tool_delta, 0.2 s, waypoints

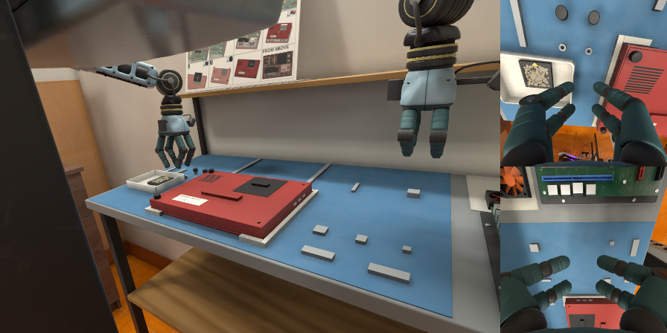R 258 143 409, 0 100 1, -57 0 -82, 30, tips 19 -23 109, 19 23 109, -19 23 109, -19 -23 109. L -234 196 742, -6 99 -12, 89 -1 -46, 25, tips 19 21 131, 19 -21 131, -19 -20 131, -19 20 131. Base. Camera 1073, -3 30 95, 99 11 0

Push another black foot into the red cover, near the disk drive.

R500500500t500501499i500500500m500500500r500500499 L566475496502500511499t500500500i500500500m500500500r500500500 B500500500
